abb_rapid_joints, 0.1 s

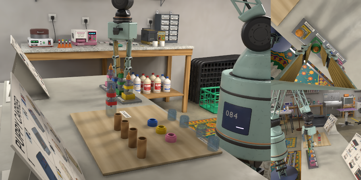R joints 60 31 126 -1 23 -79, 326 -520 123, -1 0 -100, 33 -94 0, 36. Torso joints 154. Base. Camera 1223 564 418, -65 -71 -26, -74 67 3
MoveAbsJ [60.2,31.0,125.8,-0.6,23.5,-79.0], vmax, fine, tool0;
g_MoveTo 35.9;
Set_torso [154.2];
Set_base [0.0,0.0,0.0];

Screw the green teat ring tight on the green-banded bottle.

MoveAbsJ [60.1,31.1,125.8,-0.3,23.5,-58.7], vmax, fine, tool0;
g_MoveTo 33.3;
Set_base [0.0,0.1,0.0];
